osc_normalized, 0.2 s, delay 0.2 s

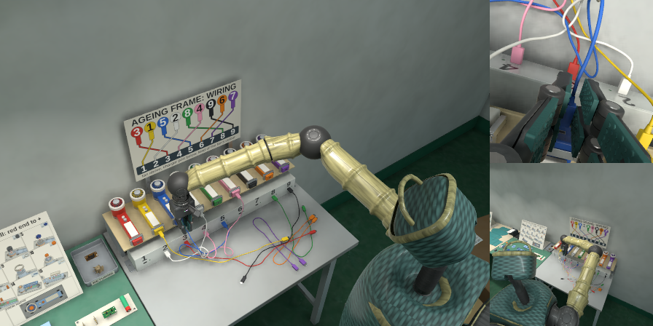R 859 80 145, 1 -1 -100, 21 98 -1, 12. Camera -10 711 1464, 49 -54 -68, -73 -69 2

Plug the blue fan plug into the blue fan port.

[0.035, -0.007, 0.003, 0.000, 0.000, 0.000, 1.00]
